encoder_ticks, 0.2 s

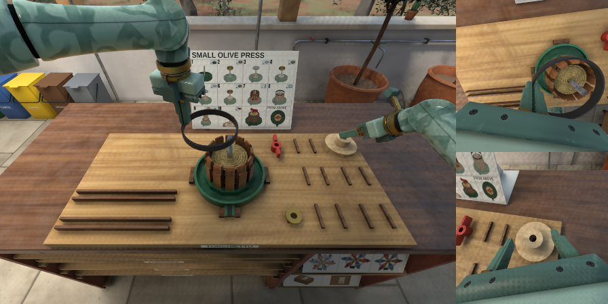R joints 45 50 -28 74 88 -70 -1, 624 -423 115, 60 25 -77, 38 -92 0, 75. L joints 112 21 -107 78 137 -100 66, 542 112 235, 1 1 -100, -33 -94 -1, 2. Torso joints 357. Base. Head 0 48. Camera 138 -1 552, 67 0 -74, 0 -100 0
2564,2617,1732,2893,3054,1246,2036,75,3321,2285,836,2940,3604,912,2799,2,357,0,0,2048,2047,2593

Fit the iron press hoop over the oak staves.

2564,2618,1732,2894,3055,1246,2036,75,3294,2242,837,2947,3574,951,2827,0,357,0,0,2048,2048,2593
